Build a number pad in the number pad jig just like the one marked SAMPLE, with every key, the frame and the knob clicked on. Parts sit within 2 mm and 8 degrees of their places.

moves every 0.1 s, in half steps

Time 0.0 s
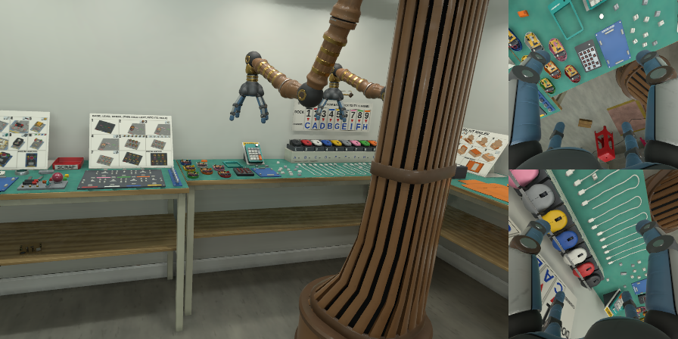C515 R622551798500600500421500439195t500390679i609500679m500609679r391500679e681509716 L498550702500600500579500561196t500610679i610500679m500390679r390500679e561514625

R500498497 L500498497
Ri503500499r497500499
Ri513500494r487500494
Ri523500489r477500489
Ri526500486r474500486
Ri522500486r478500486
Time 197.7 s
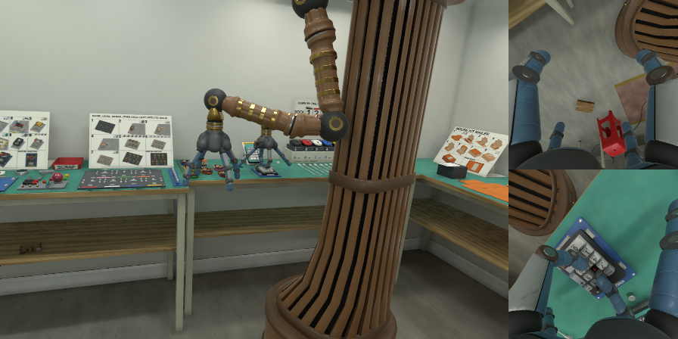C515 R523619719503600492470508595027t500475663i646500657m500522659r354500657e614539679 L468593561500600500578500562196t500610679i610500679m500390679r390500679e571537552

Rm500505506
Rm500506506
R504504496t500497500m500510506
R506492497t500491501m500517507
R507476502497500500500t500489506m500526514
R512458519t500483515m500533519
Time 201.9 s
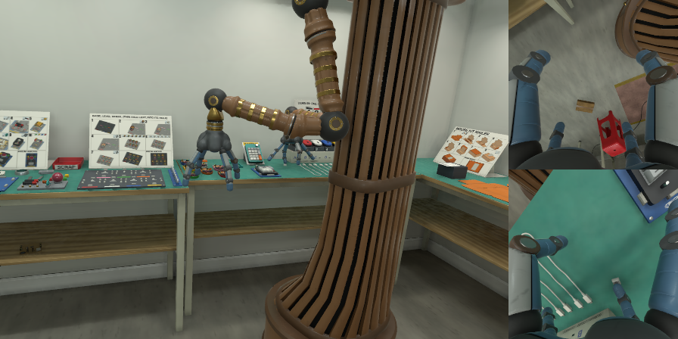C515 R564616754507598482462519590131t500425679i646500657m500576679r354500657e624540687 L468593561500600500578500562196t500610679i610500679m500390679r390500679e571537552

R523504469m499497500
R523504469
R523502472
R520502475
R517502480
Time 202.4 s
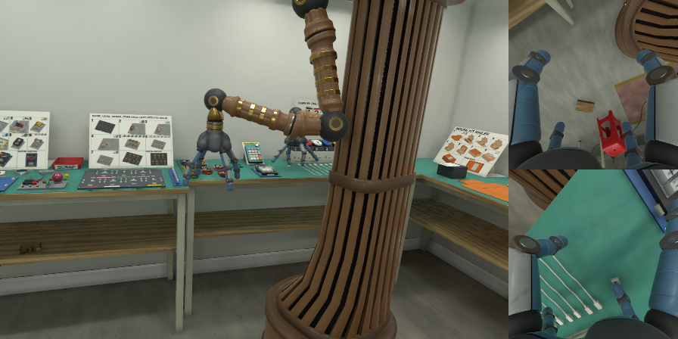C515 R569616748507598482462519590129t500425679i646500657m500574679r354500657e628542679 L468593561500600500578500562196t500610679i610500679m500390679r390500679e571537552

R514502483
R510498487
R506494494m500499500
R499482501m500501500
R497474506
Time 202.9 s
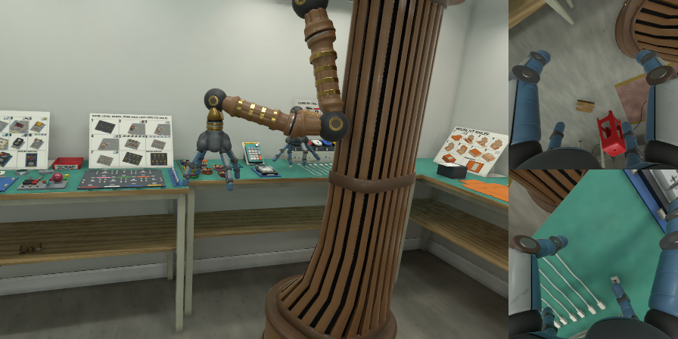C515 R570614746507598481462520590129t500425679i646500657m500573679r354500657e629542677 L468593561500600500578500562196t500610679i610500679m500390679r390500679e571537552

R499480504
hold
hold
hold
R491494525507508502500t500505500m500495500
R480492551515518504500t500511500m500489500
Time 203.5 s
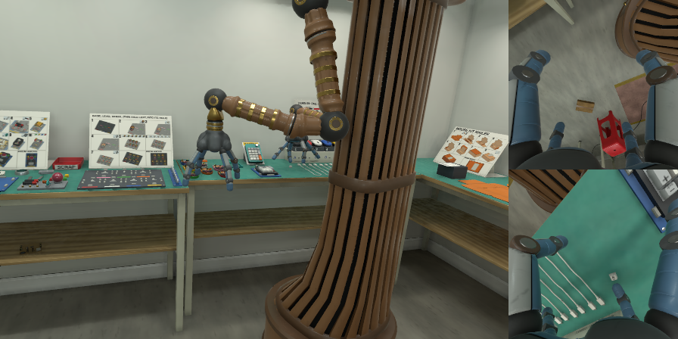C515 R569611749507598483464519592128t500426679i646500657m500574679r354500657e628542679 L468593561500600500578500562196t500610679i610500679m500390679r390500679e571537552

R477512559523526506500t500512500m500488500
R480536551527530507500t500512500m500488500
R487544532521522507500t500512500m500488500
R497538514513510504500t500512500m500488500
R501522504t500512500m500488500
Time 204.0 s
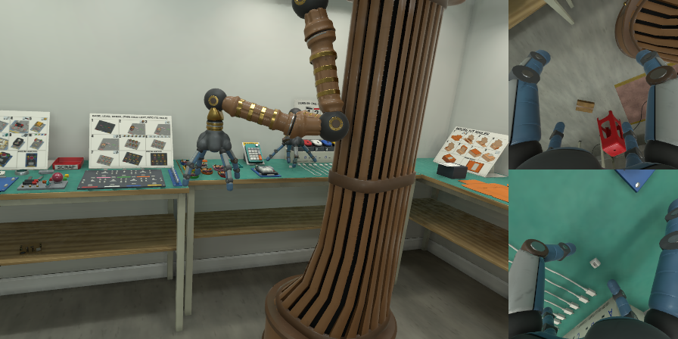C515 R564619761501600499483501599091t500445679i646500657m500556679r354500657e627542680 L468593561500600500578500562196t500610679i610500679m500390679r390500679e571537552

R501508499t500513495m500487496
Rt500513491m500488492
Rt500511488m500489489
R501498499t500511488m500489487
Rt500511492m500488491
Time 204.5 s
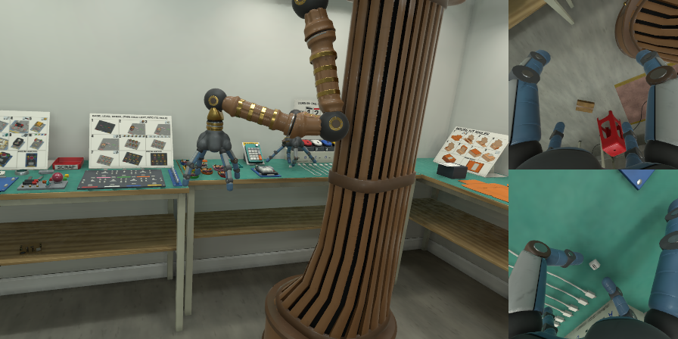C515 R564620761500600500483500599053t500464667i646500657m500537668r354500657e627542679 L468593561500600500578500562196t500610679i610500679m500390679r390500679e571537552

Rm500489495
Rm500491499
Rt500502500
Rt500502500
Rt500495501i499500501m500496498r501500501
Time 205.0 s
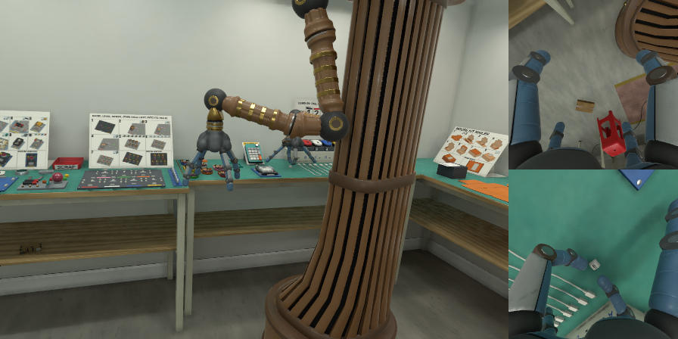C515 R564620761500600500483500599033t500473663i646500657m500525663r354500657e627542679 L468593561500600500578500562196t500610679i610500679m500390679r390500679e571537552

Rt500502500i499500500m500500499
Ri500500499
Ri501500499m500501501
hold
Rr499500499
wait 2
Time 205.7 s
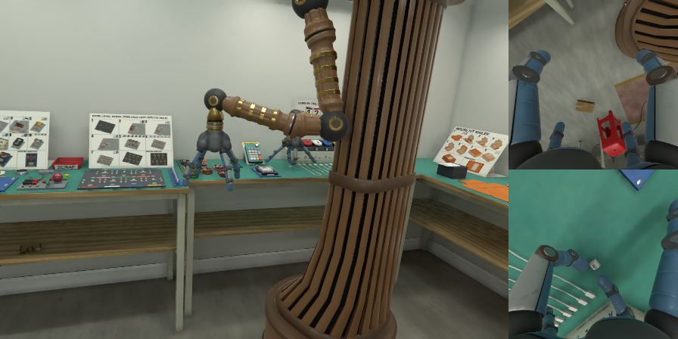C515 R564620761500600500483500599030t500475663i646500657m500525663r354500658e627542679 L468593561500600500578500562196t500610679i610500679m500390679r390500679e571537552

R500506503
R500512506499502501500
R500514503
R501510501
R503508500
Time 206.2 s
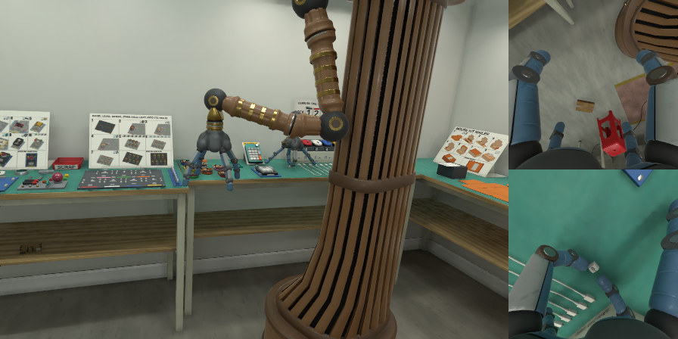C515 R564623762500600499484501599030t500475663i646500657m500525663r354500657e627541680 L468593561500600500578500562196t500610679i610500679m500390679r390500679e571537552

R503506500
R501504499
hold
hold
hold
Rt500505500m500495500
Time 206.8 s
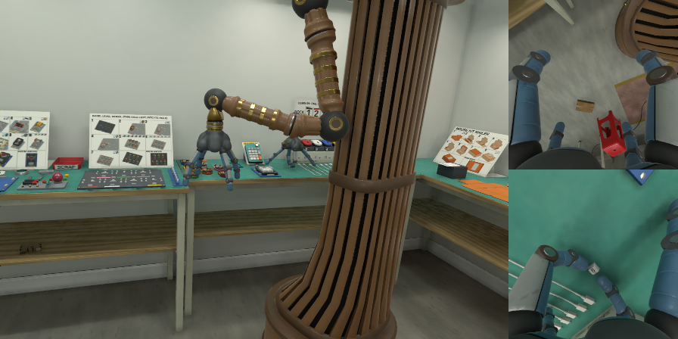C515 R564625762500600499484501599030t500475663i646500657m500524663r354500657e627541680 L468593561500600500578500562196t500610679i610500679m500390679r390500679e571537552

hold
Rt500505500m500494500
Rt500505500m500494500
Rt500505500m500494500
Rt500505500m500494500
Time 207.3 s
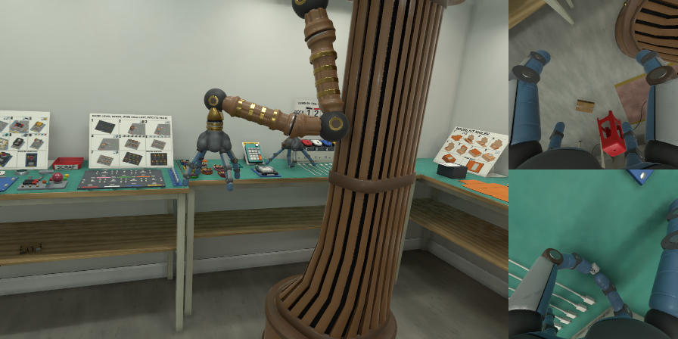C515 R564625762500600499484501599013t500484663i646500657m500516664r354500657e627541680 L468593561500600500578500562196t500610679i610500679m500390679r390500679e571537552

Rt500505500m500494499
Rt500505500m500494499
Rt500501499i499500501m500497498r501500501
Rt500502497i494500505m500495495r505500505
Ri493500506r507500506
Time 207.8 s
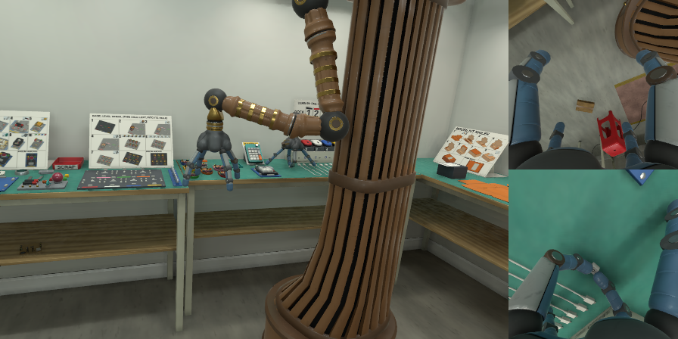C515 R564624762500600499484501599009t500485664i645500658m500514664r354500658e627541680 L468593561500600500578500562196t500610679i610500679m500390679r390500679e571537552

Ri492500506r507500506
Ri492500506m500495497r506500505
Ri492500506r502500502
Ri493500505r501500501
Rt500503498i493500505
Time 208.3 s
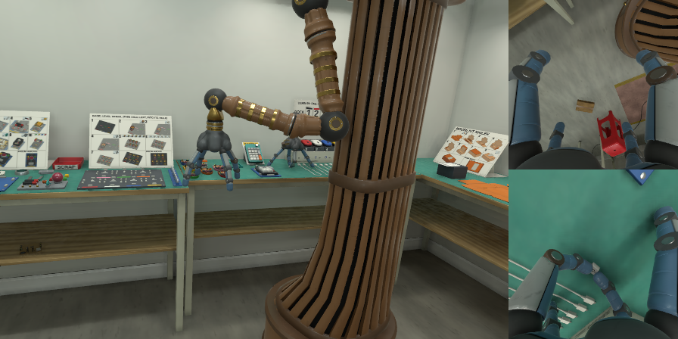C515 R564625762500600499484501599010t500485663i632500668m500514664r364500666e627541680 L468593561500600500578500562196t500610679i610500679m500390679r390500679e571537552

Ri493500504
R501494499
R501484499
R501468496501496499500
R499452490501490499500
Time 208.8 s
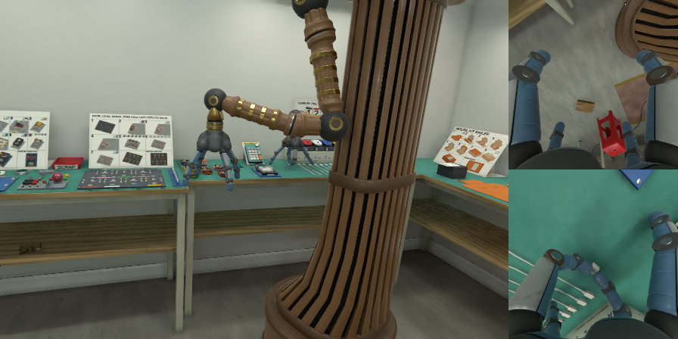C515 R564619762500600500482500598010t500485663i626500671m500514664r365500667e627542680 L468593561500600500578500562196t500610679i610500679m500390679r390500679e571537552

R493450476500476500500
R488462462500452500500
R486478452500430500500
R485488447499416499500
R485494447499410499500
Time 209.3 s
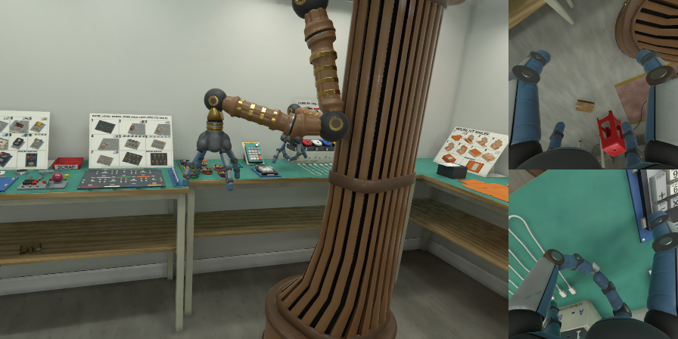C515 R560612750500600500429500571010t500485663i626500671m500514664r365500667e629543673 L468593561500600500578500562196t500610679i610500679m500390679r390500679e571537552

R485498450500408500500
R486500452500406500500
R484500455499406499500
R482500456499408499500
R481500460500410500500
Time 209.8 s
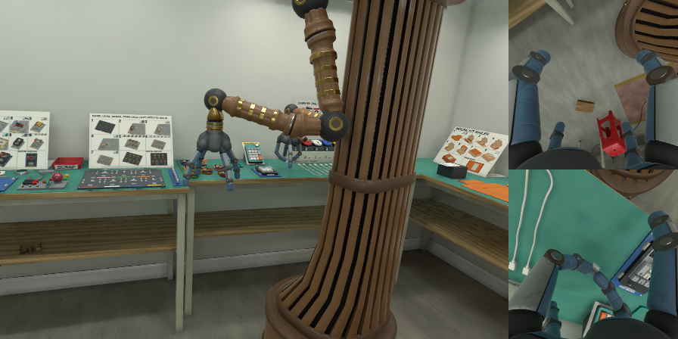C515 R555612737501600501401501488010t500485663i626500671m500514664r365500667e631544667 L468593561500600500578500562196t500610679i610500679m500390679r390500679e571537552

R476498462500408500500
R474498464500408500500
R471500467500408500500
R466500468499408501500
R461498471499408501500
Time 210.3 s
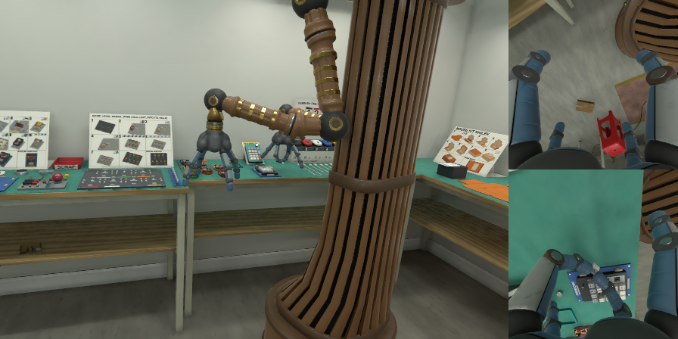C515 R545612728500600500448500415010t500485663i626500671m500514664r365500667e630544666 L468593561500600500578500562196t500610679i610500679m500390679r390500679e571537552

R458498477500408500500
R454500478500410500500
R449500480500416500500
R445500481500430500500
R445500481499450501500
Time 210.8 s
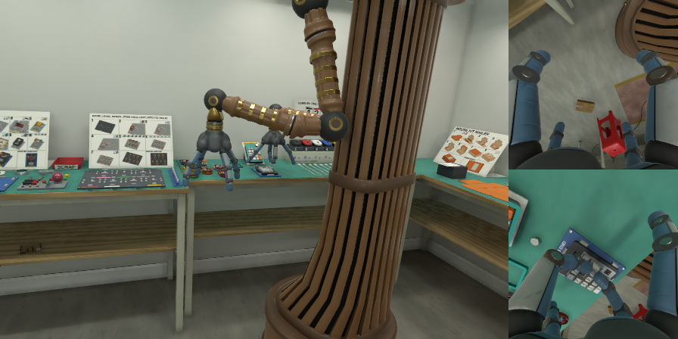C515 R531612723501600501523500403010t500485663i626500671m500514664r365500667e623542673 L468593561500600500578500562196t500610679i610500679m500390679r390500679e571537552

R449506482499470501500
R461516485
R475516491e487494518
R490506496e498498510
R500498500500500503500e503500503
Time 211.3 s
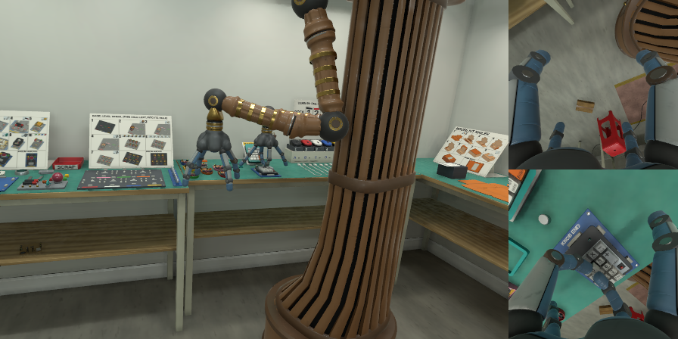C515 R522615720501600500531500405010t500485663i626500671m500514664r365500667e618540679 L468593561500600500578500562196t500610679i610500679m500390679r390500679e571537552

hold
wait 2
Rm499496497
hold
hold
R501504499500498500500
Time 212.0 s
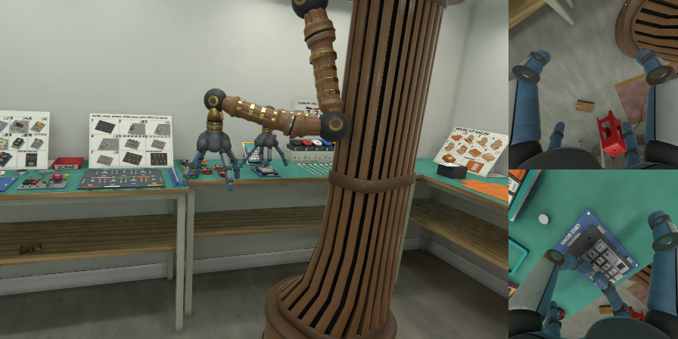C515 R522615720500600500531500405010t500485663i626500671m500514664r365500667e618540679 L468593561500600500578500562196t500610679i610500679m500390679r390500679e571537552

R500510497
R500512497
R501510499
R503506500
R503504500
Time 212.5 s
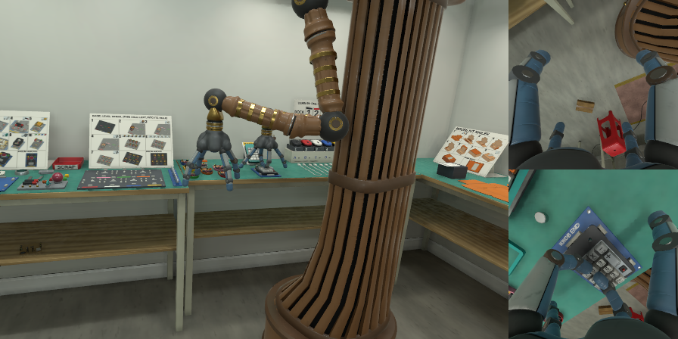C515 R522618720500600500532500405010t500485663i626500671m500514663r365500667e618540679 L468593561500600500578500562196t500610679i610500679m500390679r390500679e571537552

hold
hold
Rt500502499m499498499
R503500500499500501500t500501500m500499500
R503498500t500499500m500501500
R503496500t500498500m500502500
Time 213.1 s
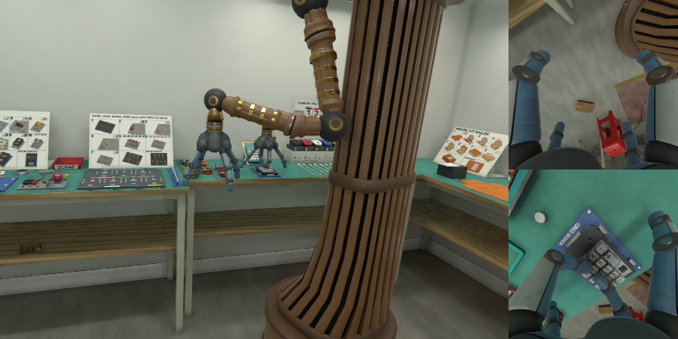C515 R522618720500600500532500405010t500485663i626500671m500514663r365500667e618540679 L468593561500600500578500562196t500610679i610500679m500390679r390500679e571537552

R501490507504500501500t500496500m500503500
R497486517508500503500t500492500i510500494m500509500r495500496
R494488525510498504500t500492500i513500492m500510500r494500495
R494494531513500504500i514500491m500508500
R498500521510500504500i511500492r495500496
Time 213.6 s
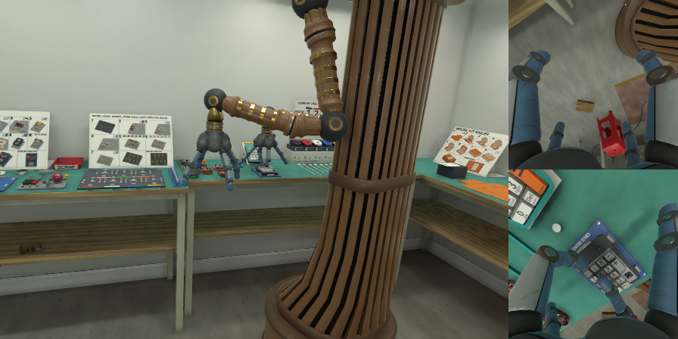C515 R520616726497600508532509406029t500475663i640500663m500524663r362500665e618540679 L468593561500600500578500562196t500610679i610500679m500390679r390500679e571537552

R501504507504500501500i507500494r495500496
R503508500i504500496r495500496
R501510499i503500497r495500495
R501510499i504500496r496500496
R503510500r496500496
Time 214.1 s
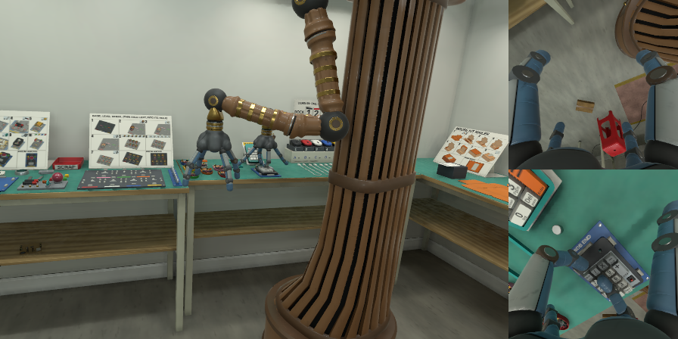C515 R520618726497600509532509406029t500475663i642500661m500523661r359500662e618540679 L468593560500600500578500562196t500610679i610500679m500390679r390500679e571537552

R503510500
R501512501
Rm500503504
R503508503
Rm499504506
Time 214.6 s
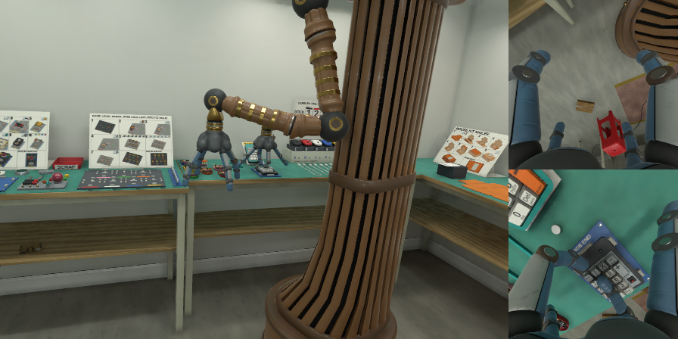C515 R520619726497600508532509406028t500475663i642500661m501522659r358500661e618540679 L468593561500600500578500562196t500610679i610500679m500390679r390500679e571537552

R504508501m499505506
R504506501m499506507
R504496501
R507482502m499507507
R514458503
R525432506500502500500m500501501
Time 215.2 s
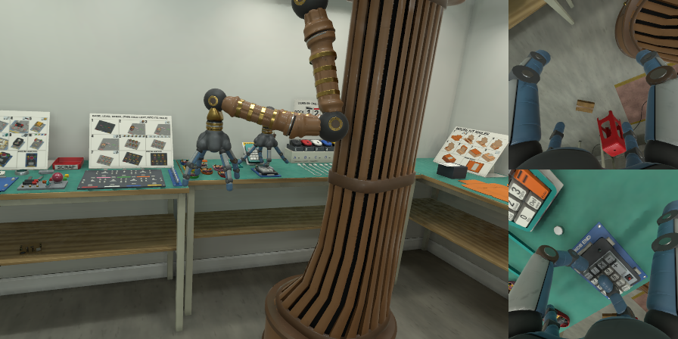C515 R521614727497600509532509406034t500475663i642500661m500528667r358500661e619541678 L468593561500600500578500562196t500610679i610500679m500390679r390500679e571537552

R549418513500514500500m500497497
R573418524500530500500
R593434529499546499500m500497497
R604452535496558499500r495500496
R613470538496568499500
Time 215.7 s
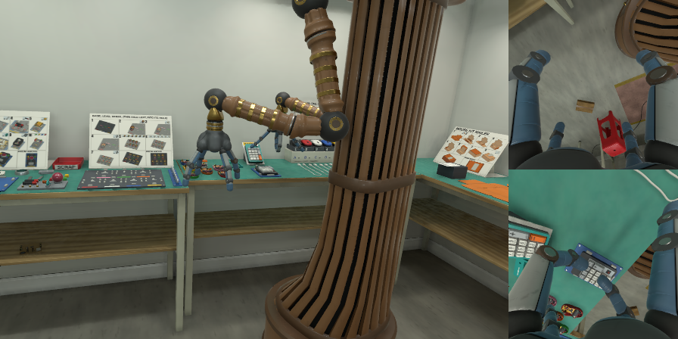C515 R542595733498600508500508400031t500475663i642500661m500525663r358500661e628543669 L468593561500600500578500562196t500610679i610500679m500390679r390500679e571537552

R615482538496574499500
R618492538496578499500r499500499
R618498541496582499500
R617500540496586499500
R618500538497588500500
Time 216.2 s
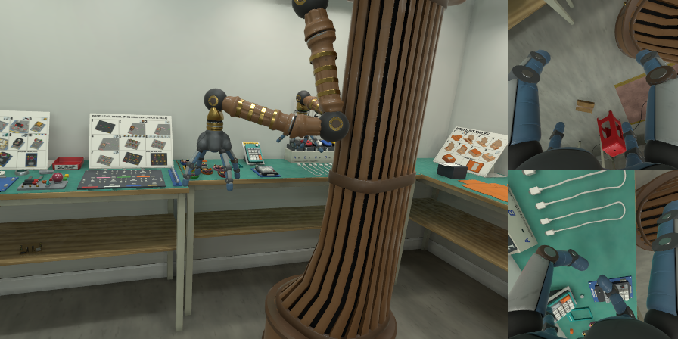C515 R574593743502600504431504428030t500475663i642500661m500525663r354500658e635544660 L468593561500600500578500562196t500610679i610500679m500390679r390500679e571537552

R620500540497586500500
R618500538499584501500
R617500540499582501500
R617500537499578501500
R617500537499570501500
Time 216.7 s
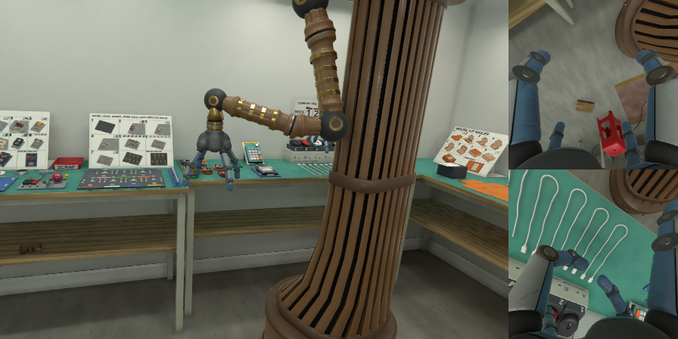C515 R606593754501600500400501501030t500475663i642500661m500525663r354500658e638544657 L468593561500600500578500562196t500610679i610500679m500390679r390500679e571537552

R617500537501562501500
R615500538501554501500
R614502537500542500500
R608506534500524500500
R597508531
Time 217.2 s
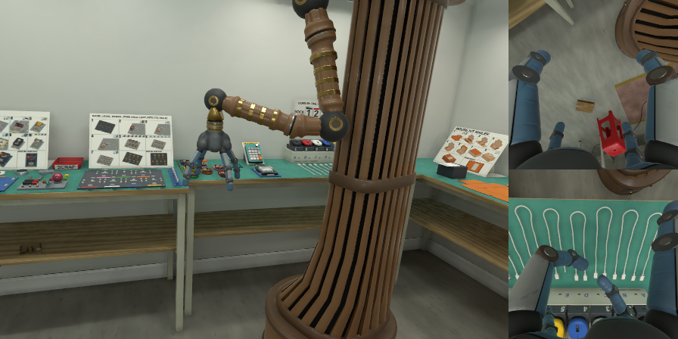C515 R635593763499600500410499544030t500475663i642500661m500525663r354500658e640544662 L468593561500600500578500562196t500610679i610500679m500390679r390500679e571537552

R575510522
R551510515
R525506506
R508500500
hold
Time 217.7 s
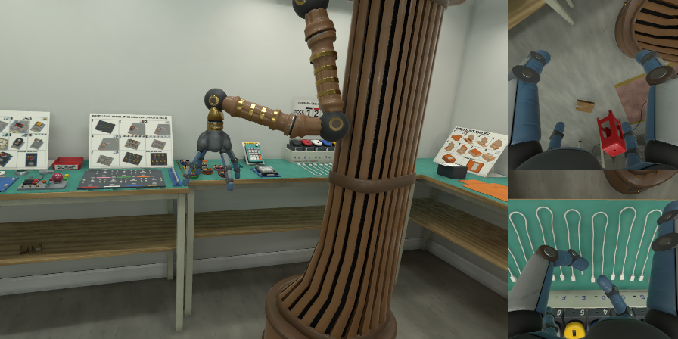C515 R650596767499600500411499545030t500475663i642500661m500525663r354500658e640544665 L468593561500600500578500562196t500610679i610500679m500390679r390500679e571537552

hold
hold
hold
hold
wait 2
B501502500
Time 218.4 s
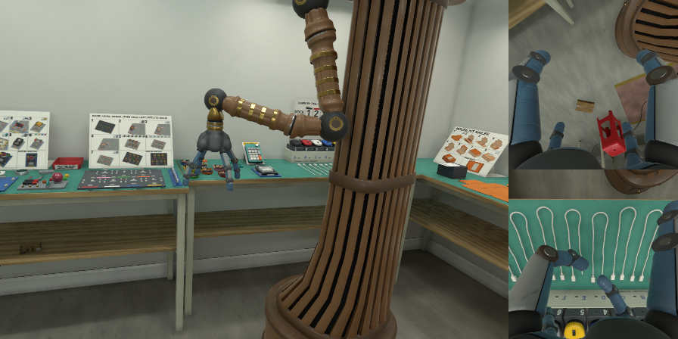C515 R650596767499600500411499545030t500475663i642500661m500525663r354500658e640544665 L468593561500600500578500562196t500610679i610500679m500390679r390500679e571537552

B503507500
B506516500
B509524500
R493496496 B512532500
B514539500
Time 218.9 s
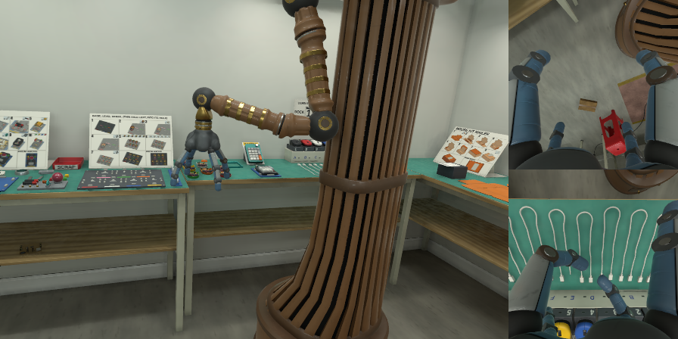C515 R637596763499600500411499545030t500475663i642500661m500525663r354500658e630544662 L456592557500600500578500562196t500610679i610500679m500390679r390500679e560537549

B517545499
B519550499
B521555500
B522559500
B523562499
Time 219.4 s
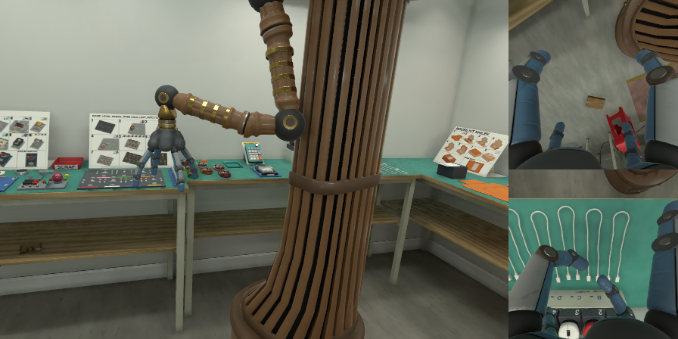C515 R611596755499600500411499545030t500475663i642500661m500525663r354500658e601544653 L429592549500600500578500562196t500610679i610500679m500390679r390500679e531537539

B524563499
B524564500
B523563500
B523562499
B522559499
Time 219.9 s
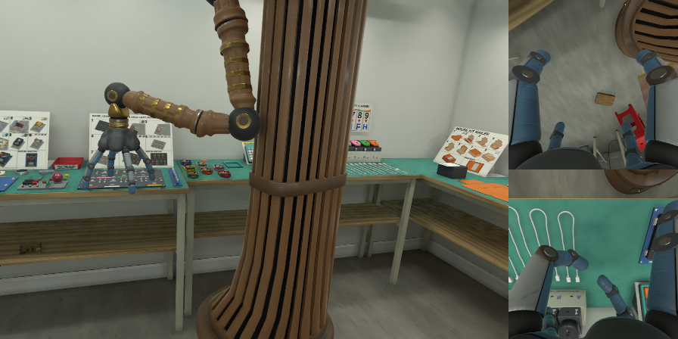C515 R575596743499600501411499545030t500475663i642500661m500525663r354500658e565544641 L393593537500600500579500562196t500610679i610500679m500390679r390500679e495537528

B521555500
B519551500
R503500500500500500500 B517545500
B514539500
B512532500
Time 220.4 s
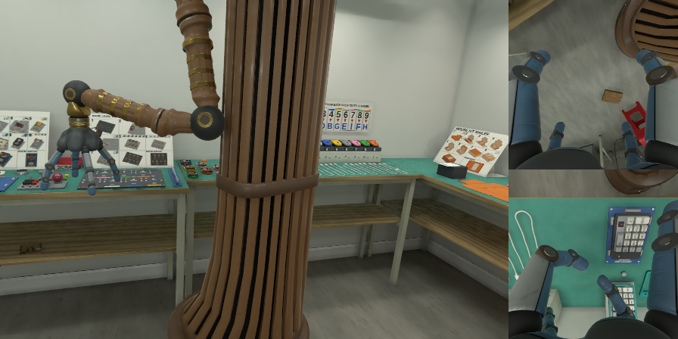C515 R547596734500600501411500545030t500475663i642500661m500525663r354500658e538544632 L365593528501600500579500562196t500610679i610500679m500390679r390500679e468537519

B509524499
B506516500
B503508500
hold
hold
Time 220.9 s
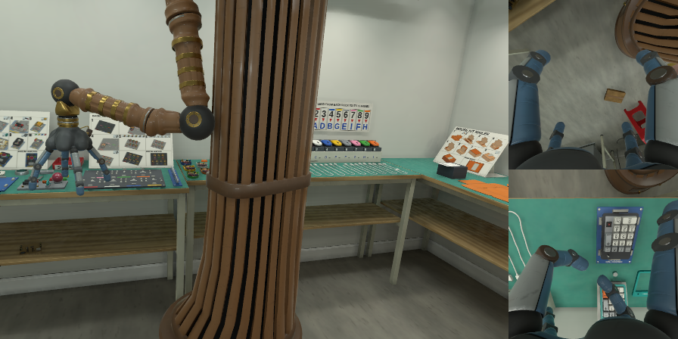C515 R540596732500600501411499545030t500475663i642500661m500525663r354500658e530544630 L357593526500600500579500562196t500610679i610500679m500390679r390500679e460537517

hold
hold
hold
R466502497
R431508495
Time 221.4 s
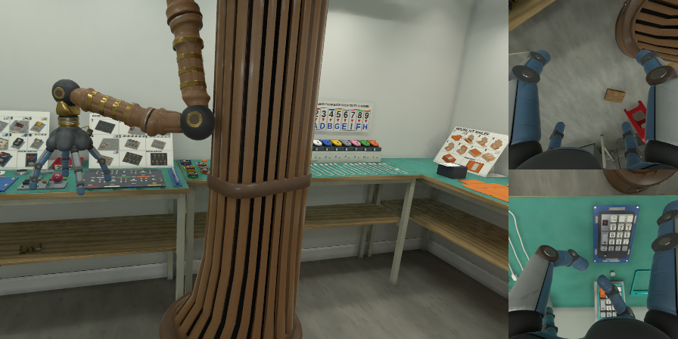C515 R537596732499600501411499545030t500475663i642500661m500525663r354500658e530544630 L357593526500600500579500562196t500610679i610500679m500390679r390500679e460537517

R405512492500496500500
R391514492500494500500
R384514493500494500500
R383514494500492500500
R384514493500490503500
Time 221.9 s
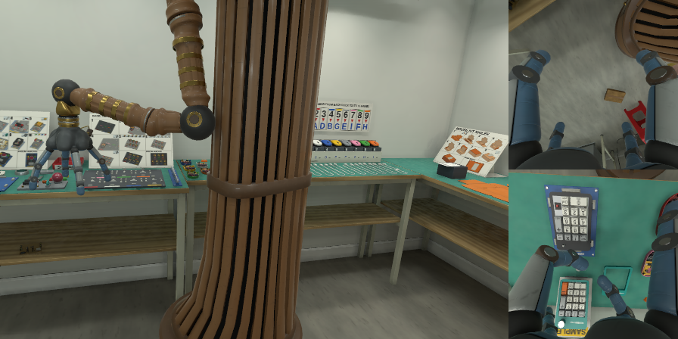C515 R503601731501600500408501540030t500475663i642500661m500525663r354500658e527544630 L357593526500600500579500562196t500610679i610500679m500390679r390500679e460537517

R384514490500490503500
R384514493501490501500
R384514493501490501500
R384514493500490503500
R384514493500492503500
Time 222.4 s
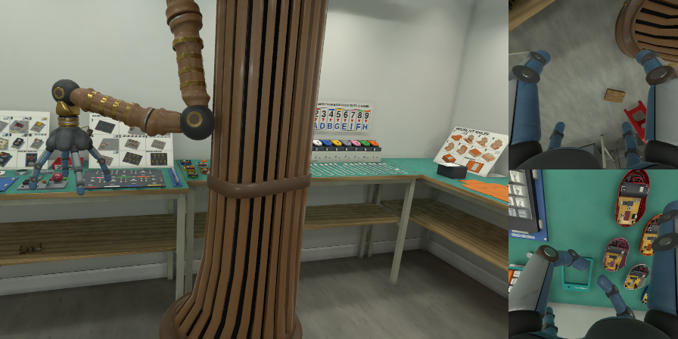C515 R471605729501600500405501531030t500475663i642500661m500525663r354500658e522543638 L357593526500600500579500562196t500610679i610500679m500390679r390500679e460537517

R384514493500492503500
R386514494500492503500
R384514496501494501500
R386514494501494501500
R394520494500496503500
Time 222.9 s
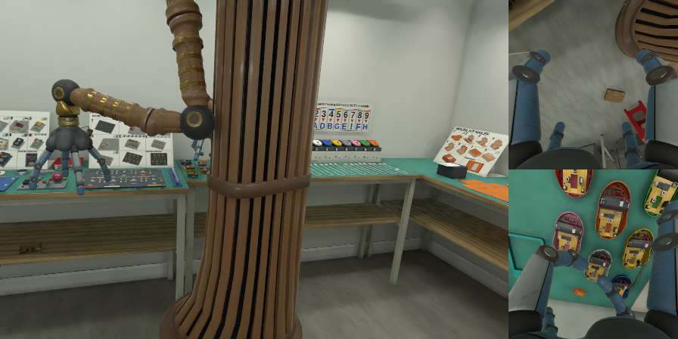C515 R438610728501600500403501525030t500475663i642500661m500525663r354500658e511539652 L357593526500600500579500562196t500610679i610500679m500390679r390500679e460537517

R408524495
R431526495
R456524498
R480512500
hold
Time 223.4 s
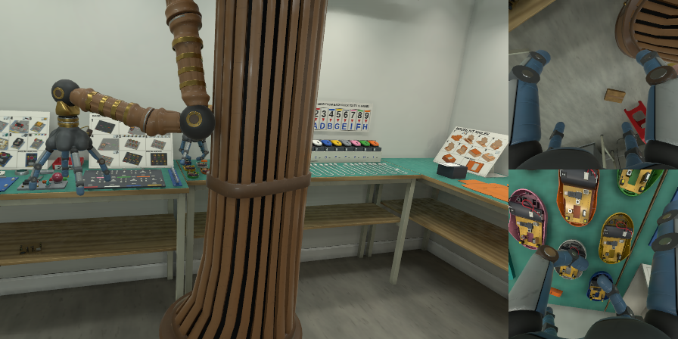C515 R424616727501600500403501525030t500475663i642500661m500525663r354500658e502535660 L357593526500600500579500562196t500610679i610500679m500390679r390500679e460537517

hold
hold
hold
hold
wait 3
R504498501
